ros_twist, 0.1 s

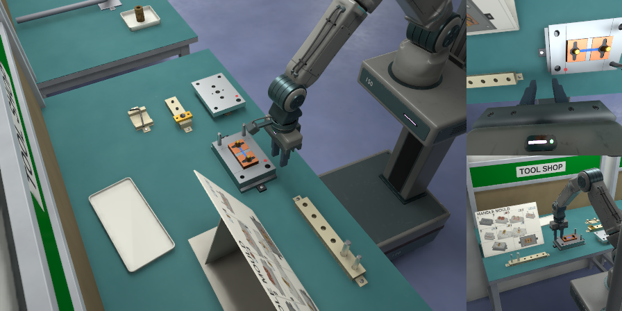R 598 105 109, 1 0 -100, 6 -100 0, 32. Base. Camera 1004 726 943, -26 -61 -75, -91 41 -1

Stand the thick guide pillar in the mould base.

twist: {linear: {x: -0.031, y: 0.217, z: 0.003}, angular: {x: 0.00, y: 0.00, z: 0.00}}
gripper: {position: 0.032}
cmd_vel: {linear: {x: 0.000, y: 0.000}, angular: {z: 0.00}}
